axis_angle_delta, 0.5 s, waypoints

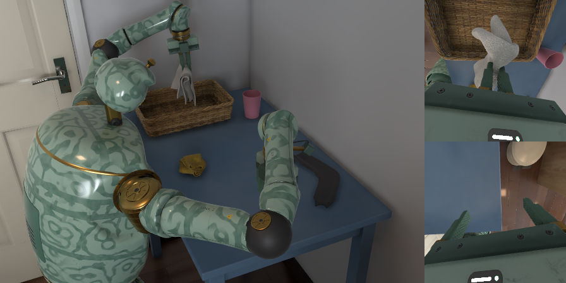R 451 -299 958, -1 0 -100, 3 -100 0, 110. L 566 432 1041, 6 -3 -100, 95 -30 7, 10. Base. Camera -117 -1058 1707, 39 76 -52, 87 -49 -5

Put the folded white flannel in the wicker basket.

right position: 0.0 0.0 0.0
left position: 0.0 0.0 0.1; rotation: -0.08 -0.22 0.97 0.2; gripper: 0.6
base: 4.6 -1.8 6.6
